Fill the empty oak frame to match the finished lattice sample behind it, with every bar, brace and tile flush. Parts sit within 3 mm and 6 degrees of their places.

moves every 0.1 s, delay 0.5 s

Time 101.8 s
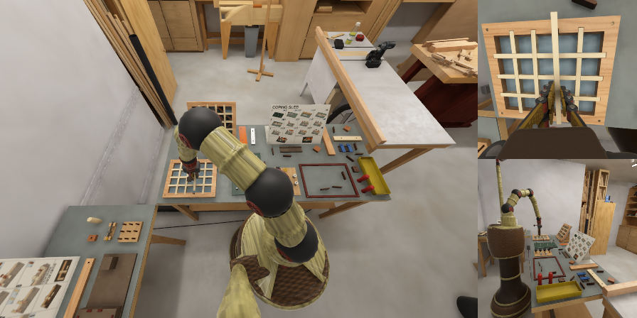C560 R429741350489599504599511503011e476581313

hold
hold
hold
R502498500
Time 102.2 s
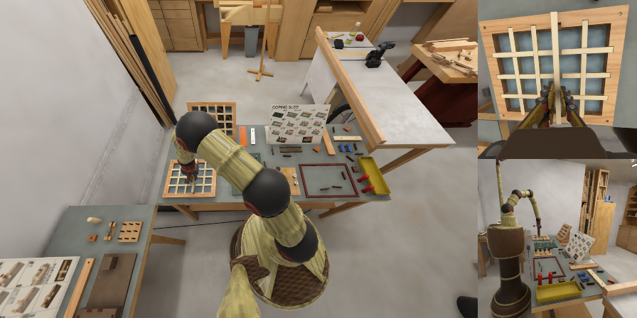C560 R428743350488599504599512501011e476582313

hold
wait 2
R502503499
R502508498500501501500
R502508497
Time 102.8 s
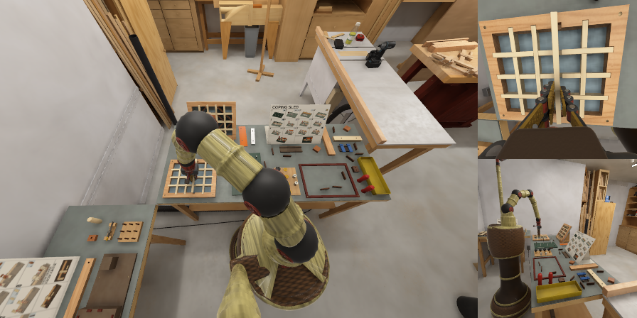C560 R428743350488599504599511501011e476582313

R501503497
R502501497498499500500
R502501498496499500500
R502500501496499500500
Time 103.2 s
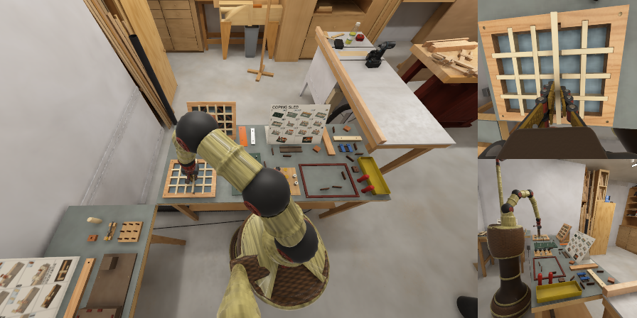C560 R428745350488599504599512501011e475583314

R502500501
R502501500
R501504499
R501505499
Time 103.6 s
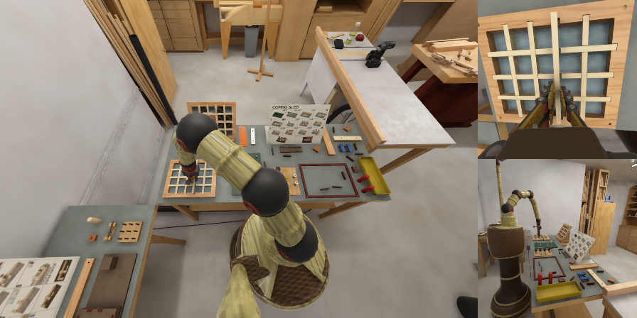C560 R428746349488599502599512501011e475585315

R501503499
R503500499
R504499499
R505499499
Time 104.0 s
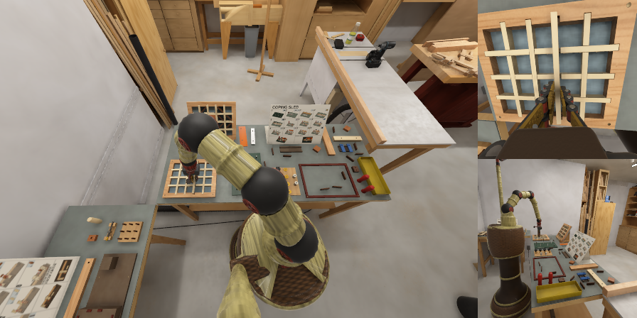C560 R428748350488599500599512501011e475586316

R504499499
R503500499500500498500
R502502499500500495500
R501503499500500492500
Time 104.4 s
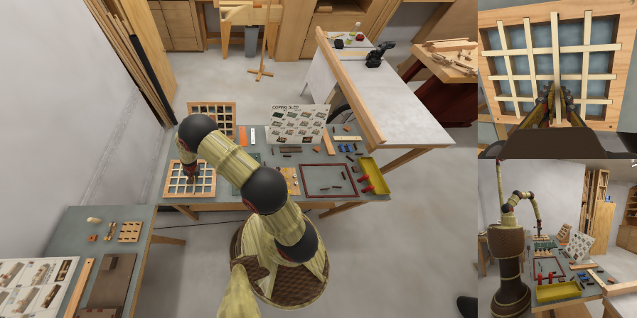C560 R429749349488599500599512501011e475587316

R500504499500500491500
R500503499500500493500
R500502498
R500499499501500499500
